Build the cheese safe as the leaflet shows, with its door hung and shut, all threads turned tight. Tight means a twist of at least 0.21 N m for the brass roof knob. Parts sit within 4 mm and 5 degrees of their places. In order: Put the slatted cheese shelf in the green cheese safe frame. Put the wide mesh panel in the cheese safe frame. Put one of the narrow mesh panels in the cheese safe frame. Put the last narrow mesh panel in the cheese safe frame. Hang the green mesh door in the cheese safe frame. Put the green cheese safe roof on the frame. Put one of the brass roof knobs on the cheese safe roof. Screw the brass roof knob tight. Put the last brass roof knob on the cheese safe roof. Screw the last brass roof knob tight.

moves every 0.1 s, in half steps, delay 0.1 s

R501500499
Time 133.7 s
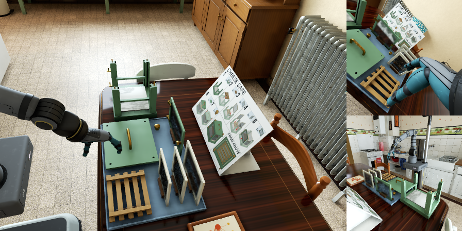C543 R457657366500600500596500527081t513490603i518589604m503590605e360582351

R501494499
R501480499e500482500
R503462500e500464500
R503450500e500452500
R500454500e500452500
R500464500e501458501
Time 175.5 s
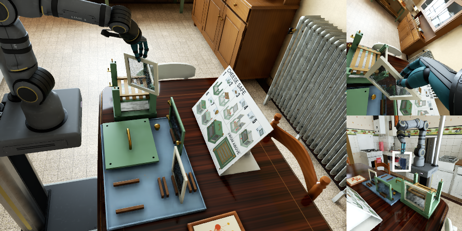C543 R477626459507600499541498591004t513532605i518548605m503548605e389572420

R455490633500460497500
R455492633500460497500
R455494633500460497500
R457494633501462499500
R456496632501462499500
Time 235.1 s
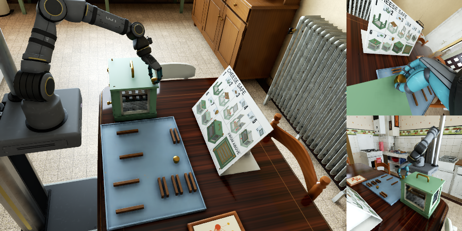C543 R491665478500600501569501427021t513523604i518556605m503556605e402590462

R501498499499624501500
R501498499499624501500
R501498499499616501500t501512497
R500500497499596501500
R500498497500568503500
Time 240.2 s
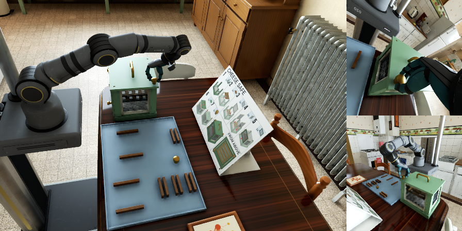C543 R491665477500600500406500534023t512521605i518556605m503556605e449609434

R499498499501622499500t501509498i500493499m500499500
R500498500503626500500e427406458
R500498500501628501500t502510498i499493498m500499500
R500498500500628500500t503512497m500498499
R500500500500628500500t503514496i499492497
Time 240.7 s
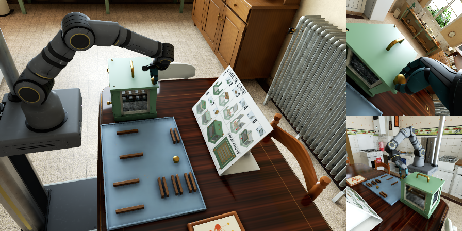C543 R491665477500600500482500598022t511521604i518555606m503555605e436588423

R501500499501624499500t503514497
R501500499501614499500
R501500499499602499500t504513497
R500500500499590499500
R501500501500580500500
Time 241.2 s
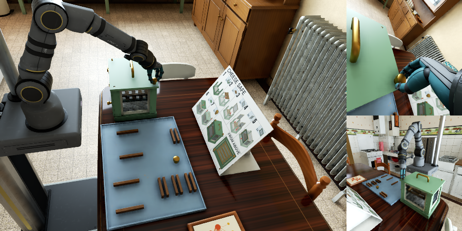C543 R491665477500600500563500578021t512523604i518557605m503556604e418577425

R501500501500572500500
R501500501500570500500
R501502501497574500500
R503500500497586500500
R503500500496598499500
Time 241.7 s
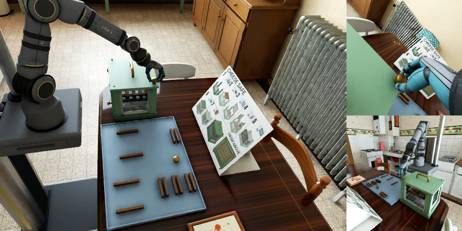C543 R491665477498600501598501520021t512523604i518557605m503556604e408576437

R503498500494610497500e460556616
R504498498494620497500
R503498500496626499500
R503498500496628499500
R501498499497628500500
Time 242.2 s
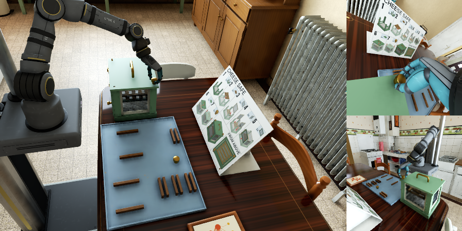C543 R491665477500600501575501434021t512522604i518556605m503555604e402589461

R501498499497628500500
R501498499499628501500
R501500499497624503500
R500500497497604503500
R500498497497578503500
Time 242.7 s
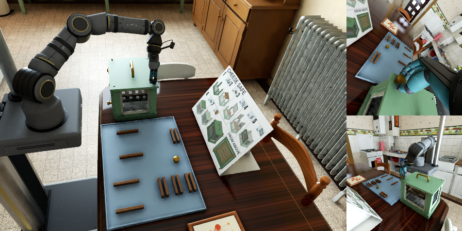C543 R491665477501600501483501401021t511522604i518556605m503556604e420609470

R500498497500546503500
R500498497500520503500
hold
hold
R500498497499476501500t504509498i499493499
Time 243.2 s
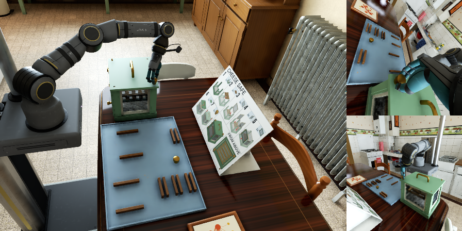C543 R491665477500600500456500410021t511522604i518556605m503556604e431616466

R500498497500450500500t501503500i500498500m500499500
R500498497500414500500t499500500i500501500m500501500
R500498497500390500500t499499500m500502500
R499500499497376500500t499499500i500502500m500502500
R499500499499372499500t499498500i500503500m500503500
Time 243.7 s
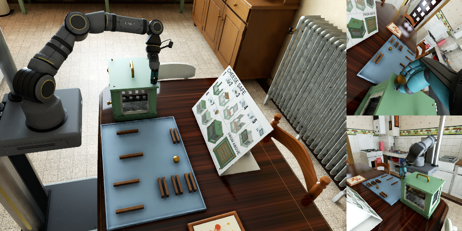C543 R492665477500600501512501401025t512520605i518557605m503557604e418607470

R499498499499370499500t499498499
R499498499500370500500t499498499e436416440
R499500499500370500500
R499502499500372500500t501499500
R500502500500382500500i500501500m500501501
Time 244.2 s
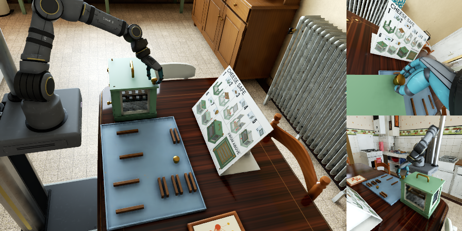C543 R491665477499600500592500460030t511517604i518560605m503560605e401587459

R500500500501394499500
R501498499501406499500
R501496499501416499500t501501500
R503494497501426499500e539488429
R504494498501430499500
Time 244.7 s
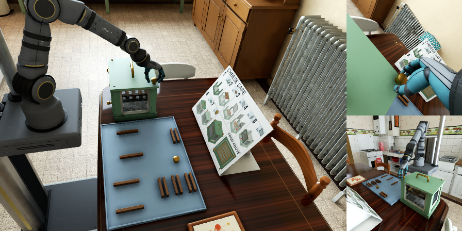C543 R491666477500600499593500537031t512517604i518561605m503561605e408577437

R503496500501424501500
R503496500501416501500
R501496501504406501500
R503494503504394501500
R503496503504382501500
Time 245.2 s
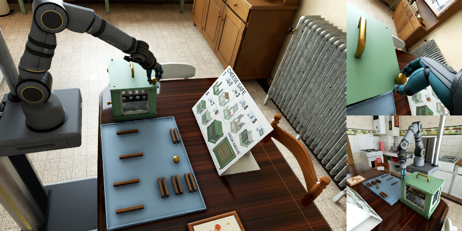C543 R491665477501600498550501586031t513518604i518561605m503561605e418577426

R503496500503374503500
R504498498503370503500
R503498497502370504500
R503500497500370503500
R500500497500372503500
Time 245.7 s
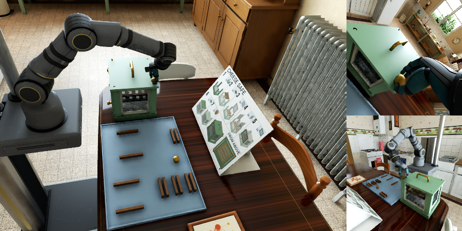C543 R491665477501600501462500593031t513518604i518561605m503561605e437590424

R500500497500374503500
R500500497499392501500
R500500497499418501500
R500498497499452501500
R500498497499478501500
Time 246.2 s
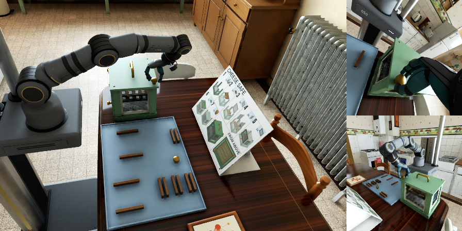C543 R491665477500600501403500522031t513518604i518561605m503561605e449610435

hold
R499500499
hold
hold
Rt500502500i500497500m500497500
R501498499500502500500t500504500i500494500m500494500
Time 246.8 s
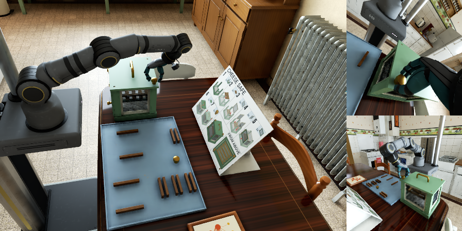C543 R491665477499600500401499517031t513518604i518561605m503561605e450613438

R501498499500504500500t500504500
R501498499500508500500t500504500i500494500m500495500
R500500497500526500500t500501500i500498499m500499499
R499500499500550500500t500504499i499495499m501498499
R500500500501584499500t501509498i499493498m501496498
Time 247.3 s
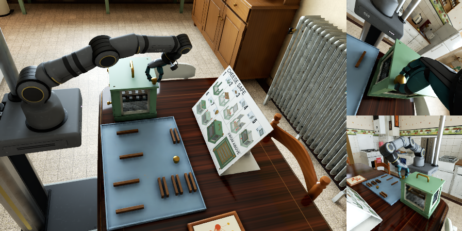C543 R491665477499600500403499524023t513521605i518557606m503556606e449611436

R500498500501608499500t502512497i499492498m500495498
R500498500500624500500e440404447
R500498500501628501500t501512497i500491498m500495499
R500498500503628500500
R501498499501628499500
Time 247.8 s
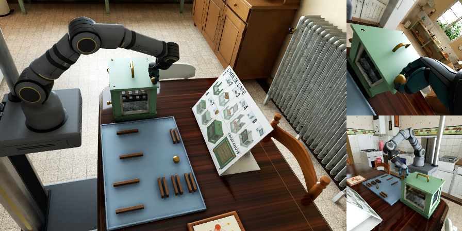C543 R491665477500600500462500592021t513521604i518555605m503554605e439592425

R501500499500628500500
R501500499500626500500
R501500499500614500500
R501500499499600499500
R501500499499588499500
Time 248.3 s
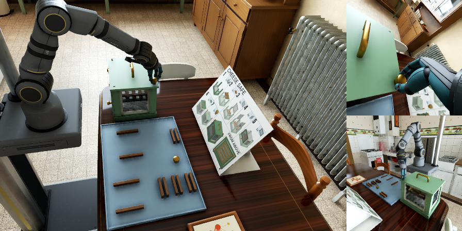C543 R491665477500600500557500582021t512521604i519555606m503555606e420578424

R501500499499578499500
R500500500500570500500t503512497
R500500500500566500500
R500502500497568500500
R501502499497580500500
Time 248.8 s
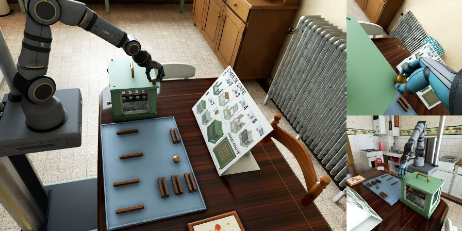C543 R491665477500600501594500535021t512522604i519555606m503555606e409576434

R501500499496592499500
R503498500496606499500
R503498500494618497500
R503498500496626499500
R503498500496628499500
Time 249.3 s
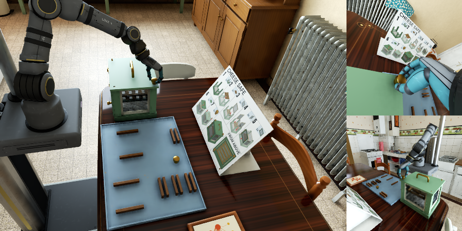C543 R491665477500600501590500456021t513521604i519555606m503554605e401584455

R501498499497628500500
R501500499496628502500
R501500499497626503500t504513497
R501500499499626501500
R500500500499610501500
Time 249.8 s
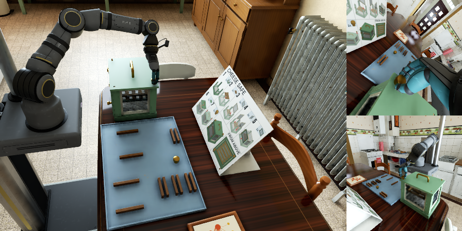C543 R491665477500600500517500402021t512521604i519555606m503555606e414604470

R500500500497588503500
R500500500499554504500
R500500497500526503500
hold
hold
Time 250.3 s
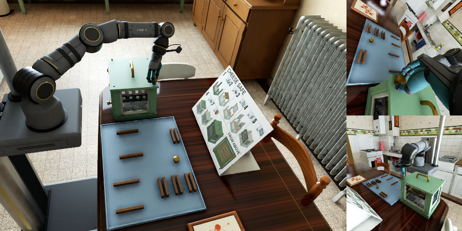C543 R491665477500600500456500410021t512522604i519555606m503555606e431616466

R501498499499476501500t504511497i499492497m500496498
R501498499499450501500t502505499i499496499m500498499
R501498499500414500500t499500500i500501500m500501500
R501498499500390500500t499499500
R500498500499376499500t499498500i501502500m500502500
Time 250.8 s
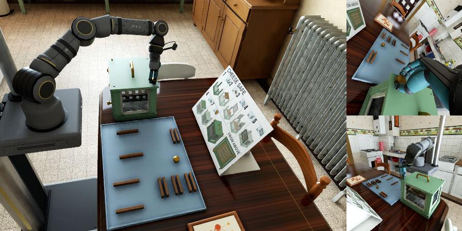C543 R492665477499600500491500400023t514521604i518556606m503556606e424611469

R499498499499370499500t499498500i500502500m500502500
R499500499499370499500t499496500i500504500m500504500
R499500499500370500500i500504500m500505500
R499500499500370500500i499503500m500503500
R499500499500372500500t500501500
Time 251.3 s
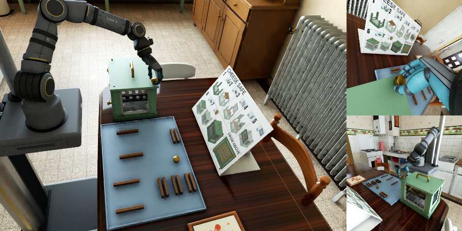C543 R492665477500600500581500441032t513516604i519561606m503561606e403591463

R497502500500382500500
R500502500500396500500
R500498500501408499500
R501496499501418499500
R503494497501424499500e539488429
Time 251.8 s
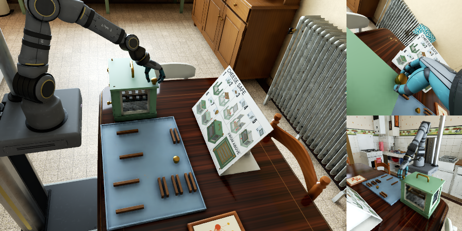C543 R491666477500600499597500524032t513517605i518561606m503561606e406578441

R504496498500428500500
R503496500501424501500
R503496500501416501500
R503494500504408501500
R503496503504394501500
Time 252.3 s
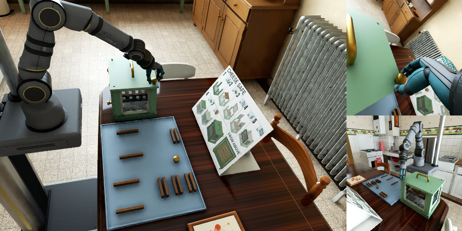C543 R491666477501600498565501576032t513517605i518561606m503561606e415577427

R503496503504382501500
R503498500503374503500
R501498499503370503500
R501498499503370503500
R503500497501370501500
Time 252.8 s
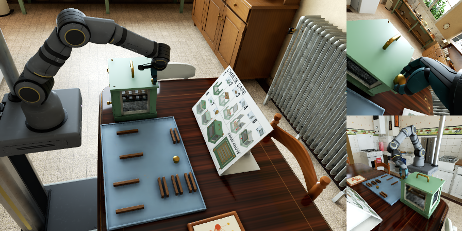C543 R491665478501600500474500597032t513518605i518562606m503561606e433586423

R503500497500372503500
R500500497499372501500
R500500497499390501500
R500500497499414501500
R500500497499448501500
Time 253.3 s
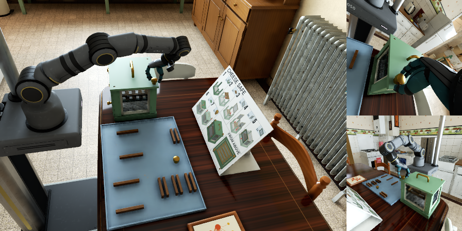C543 R492665477500600501406500533032t513518605i518562606m503561606e449607433

R499500499499476501500
hold
R500498497
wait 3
Rt500505500i500494500m500495500
R499500499500502500500m500494500
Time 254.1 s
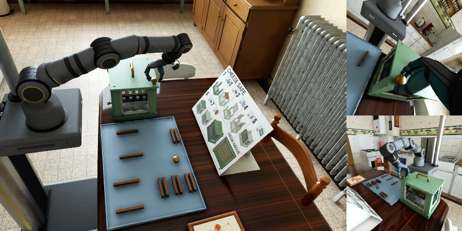C543 R491665477500600500402500517032t513518605i518562606m503561606e450614438

R499500499500504500500t500505500i500493500m500494500
R501498499500508500500t500502500i500498499m500495499
R501498499500526500500t500504499i500495499m501499499
R501500499500550500500t501509498i500492498m501498499
R500498497500582500500t501512496i499490497m500497498
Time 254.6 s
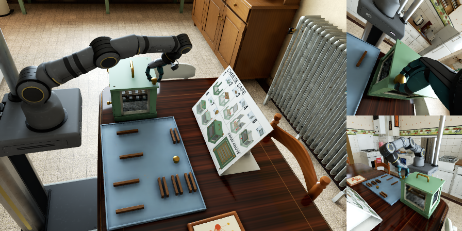C543 R491665477500600500402499521023t513521605i518557606m503555606e450612436

R500498497500608500500
R500498497501624499500t502511497
R500498497501628499500
R500498497503630500500e416412473
R500498497501628501500
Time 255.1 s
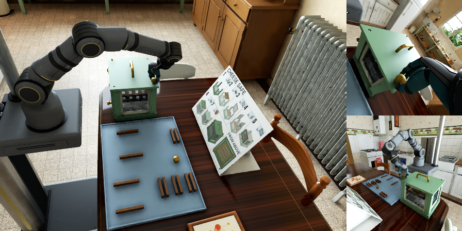C543 R491665477500600500452500588021t512522604i518556605m503555605e440593423

R500498497500628500500
R500498497500626500500
R500498497500614500500
R500500497500600500500
R499500499499590499500
